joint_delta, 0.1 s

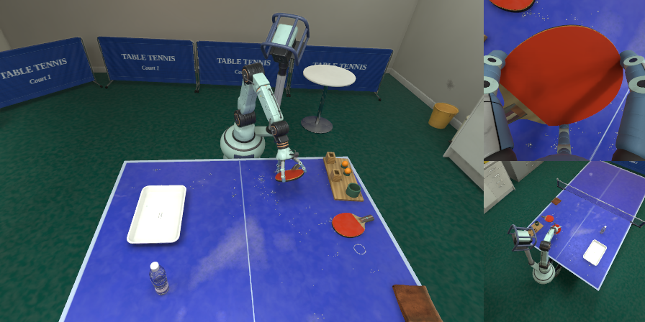R joints -22 4 113 -5 21 113, 488 199 201, 48 22 -85, 8 -98 -21, 142, tips 0 -87 143, 73 41 145, -73 41 145. Torso joints 153. Base. Camera 1513 -143 1178, -76 7 -65, 6 100 3

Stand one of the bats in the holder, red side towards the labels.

R500499500501501500497t500525507i472483507m530480507
